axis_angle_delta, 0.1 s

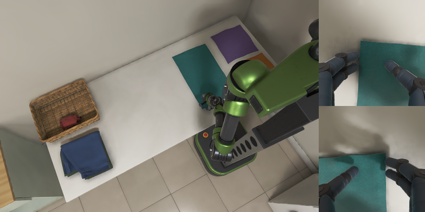R 271 -65 32, 14 0 -99, -99 1 -14, 46, tips 0 -32 146, 12 31 147, -12 31 147. L 267 171 31, 14 1 -99, 99 6 14, 45, tips 0 32 146, 12 -31 147, -12 -31 147. Base. Camera -170 678 1560, 34 -12 -93, -41 -91 -3

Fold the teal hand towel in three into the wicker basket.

right position: 0.1 0.0 1.4; rotation: -0.01 1.00 0.00 1.4; gripper: 4.6; thumb: 0.0 0.0 0.0; middle: 0.0 0.0 0.0
left position: 0.2 0.1 1.5; rotation: -0.11 0.99 -0.01 1.1; gripper: 4.5; thumb: 0.0 0.0 0.0; index: 0.0 0.0 0.0; middle: 0.0 0.0 0.0
base: 0.0 0.0 0.0
